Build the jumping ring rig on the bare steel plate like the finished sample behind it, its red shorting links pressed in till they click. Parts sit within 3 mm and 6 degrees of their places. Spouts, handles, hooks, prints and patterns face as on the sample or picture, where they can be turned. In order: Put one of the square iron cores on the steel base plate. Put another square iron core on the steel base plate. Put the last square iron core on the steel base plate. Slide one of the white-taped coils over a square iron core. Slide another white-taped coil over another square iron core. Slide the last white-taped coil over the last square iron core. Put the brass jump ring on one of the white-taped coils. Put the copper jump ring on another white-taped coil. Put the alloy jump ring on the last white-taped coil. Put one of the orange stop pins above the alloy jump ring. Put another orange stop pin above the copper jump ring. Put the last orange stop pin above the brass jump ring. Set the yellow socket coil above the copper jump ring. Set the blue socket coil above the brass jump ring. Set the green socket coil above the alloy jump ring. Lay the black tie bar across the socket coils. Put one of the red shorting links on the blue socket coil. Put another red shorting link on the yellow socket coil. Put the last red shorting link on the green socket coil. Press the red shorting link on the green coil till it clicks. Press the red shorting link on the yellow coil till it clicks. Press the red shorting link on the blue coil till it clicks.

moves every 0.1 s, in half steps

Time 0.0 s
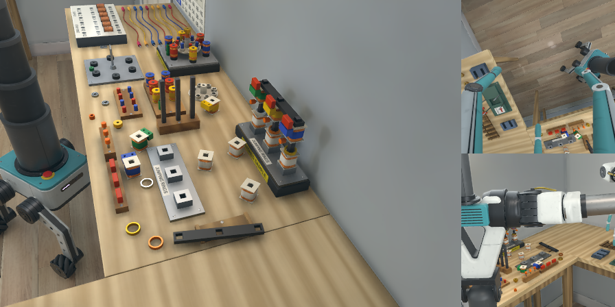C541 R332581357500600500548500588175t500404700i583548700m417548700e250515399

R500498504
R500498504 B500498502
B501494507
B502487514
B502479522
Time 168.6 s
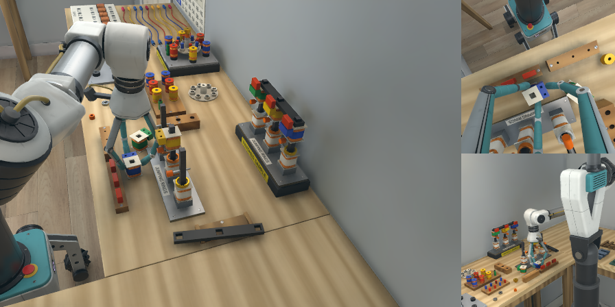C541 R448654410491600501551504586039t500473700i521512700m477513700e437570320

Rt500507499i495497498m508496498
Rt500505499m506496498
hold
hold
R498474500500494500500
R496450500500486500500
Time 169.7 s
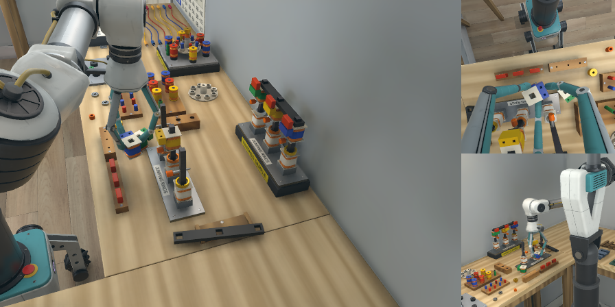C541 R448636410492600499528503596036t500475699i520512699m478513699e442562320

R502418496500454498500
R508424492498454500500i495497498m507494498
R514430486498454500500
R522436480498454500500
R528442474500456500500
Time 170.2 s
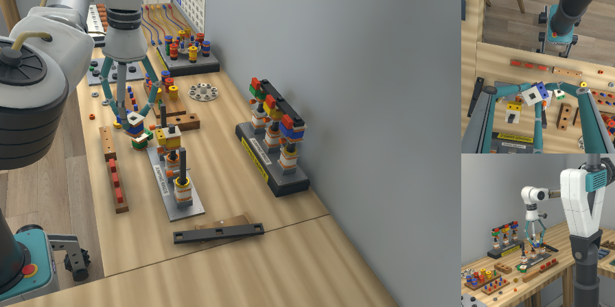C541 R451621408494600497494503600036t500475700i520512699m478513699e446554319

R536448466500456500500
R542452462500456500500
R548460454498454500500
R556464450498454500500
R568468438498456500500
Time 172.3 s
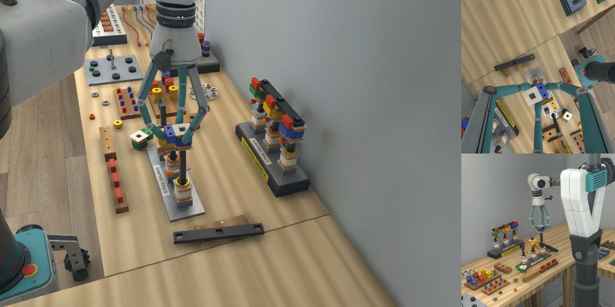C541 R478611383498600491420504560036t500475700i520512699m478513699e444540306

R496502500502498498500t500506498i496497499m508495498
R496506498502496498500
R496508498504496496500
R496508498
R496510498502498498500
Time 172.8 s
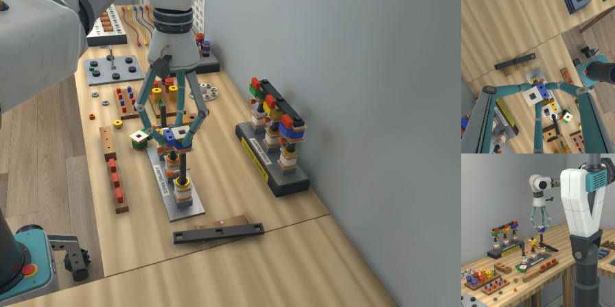C541 R478613383500600493419504558036t500476699i520512699m478513699e442540304

R496510500
R496510502
R496510502
hold
hold
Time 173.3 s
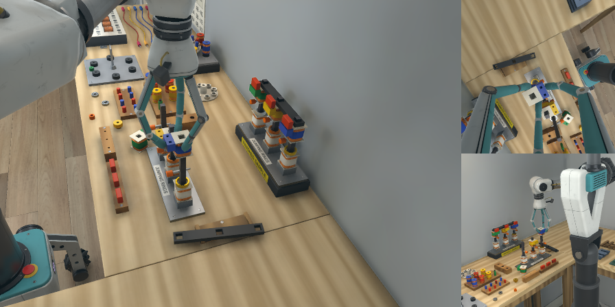C541 R478616383500600493419504558036t500476699i520512699m478513699e442541304

hold
hold
hold
R498524500
R498550500i495498499m507493498e496510500
R496566500
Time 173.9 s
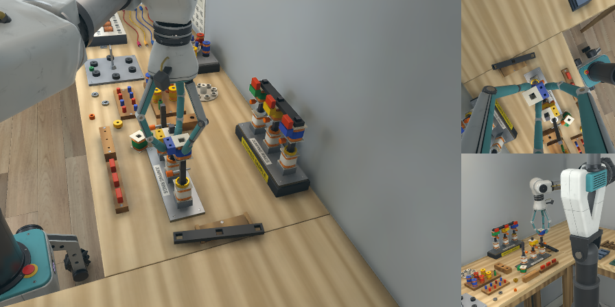C541 R478619383500600493419504558036t500476699i520512699m478513700e442542304

R498560500t500504499i496498499m505495498
R496538502t500501500i499499500m502499500
Rt500499500i501500500m500501500
Rt500499500i502500500m499501500
Rt500498500i502501500m499501500
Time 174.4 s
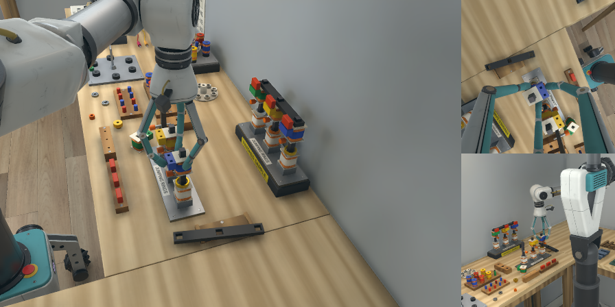C541 R478627383500600493419504558039t500474699i521512699m477514700e441544305

Rt500498500i502501500m498501500
Rt500495500i505503500m495502500
Rt500493500i507504500m494503500
hold
hold
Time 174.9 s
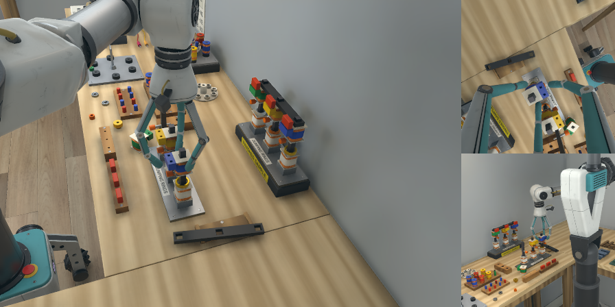C541 R478627383500600493419504558054t500466699i528517699m471517700e441544305

hold
Ri501500500
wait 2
R498478500
R498460500
R498444502500510498500
R496444504500520498500
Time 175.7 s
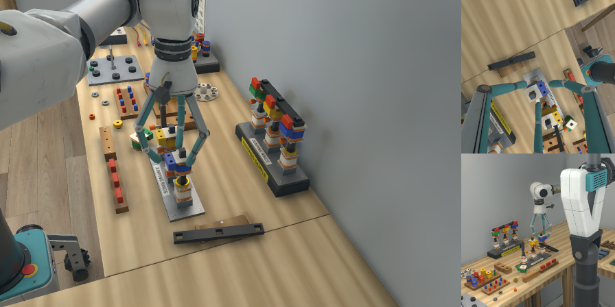C541 R478623383500600493419504559056t500466699i530517699m470518700e442543304

R492452510502532498500
R484466522502540498500
R474478538502544498500
R464484558502544498500
R452488578502544498500
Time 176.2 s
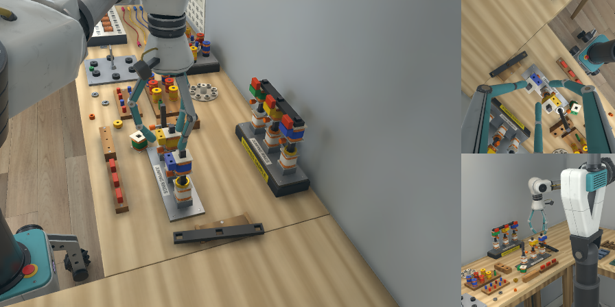C541 R475616388501600495439505579056t500466699i530517699m470518700e443543307

R444492592502544498500
R442496594502544498500
R444498590502542498500
R446498584502542500500e518528562
R450500578502544500500e516524560
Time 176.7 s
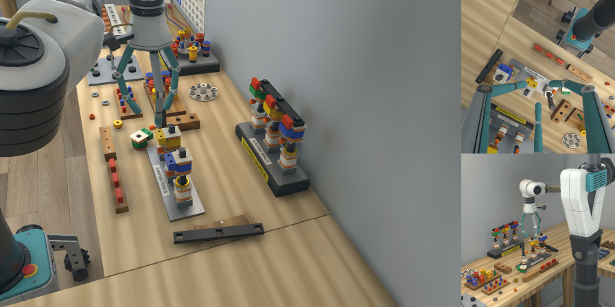C541 R464615407500600496466504594056t500466699i530517699m470518700e448550321

R454502574502546498500
R456508570502546498500
R460514564502546498500
R462522558502544500500
R466530550502544500500
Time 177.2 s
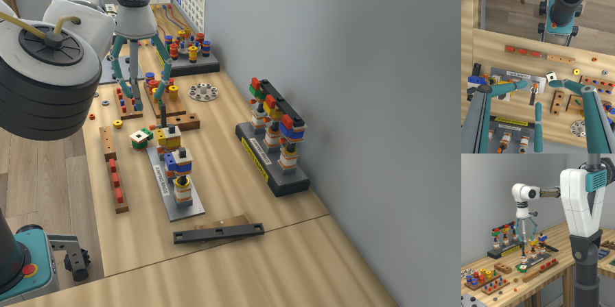C541 R455617422500600497500503600056t500466699i530517699m470518700e450557334

R470536546502544498500
R474544538502546498500
R478552532502546498500
R484558524502544498500
R486566520502544498500
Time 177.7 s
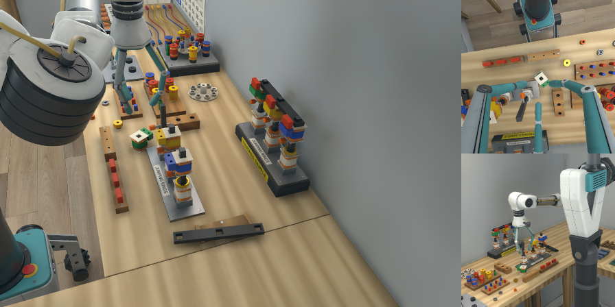C541 R450628430500600498533502595056t500466699i530517699m470518700e447566341

R490574512504544500500
R492578508504544500500t500502500i498499500m501499499
R496572502502538500500t500504499i495497499m506496498
R498558500502532498500t500501500i499500500m501499500
R498536500500520498500
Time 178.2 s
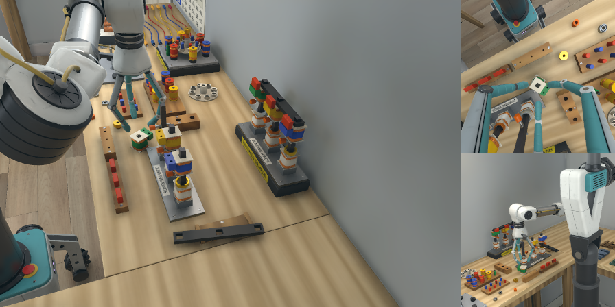C541 R449643432499600499559501581049t500469699i527515699m474515699e441574341

hold
hold
hold
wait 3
R498518502
R498536502502500500500
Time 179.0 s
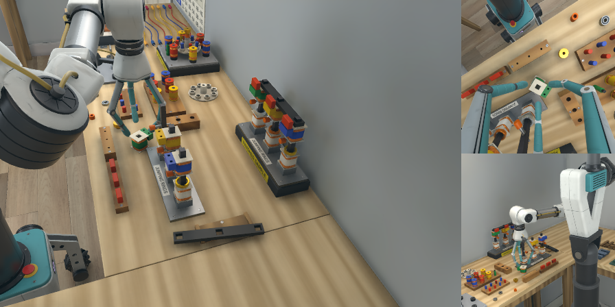C541 R449646432500600500563500578052t500467699i528516699m472516700e440575341

R496548502
R496544500
R496530500
hold
hold
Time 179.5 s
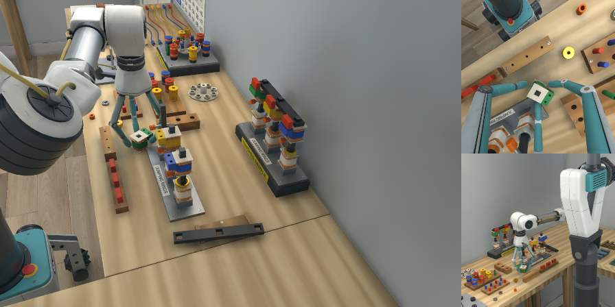C541 R449654432500600500563500578052t500467699i528516699m472516700e438578341

Rt500502500i498499500m502498500
Rt500505500i496498500m504497500
Ri496498500m504497500
Rt500504500i496498500m505498500
Rt500504500i496498500m505498500
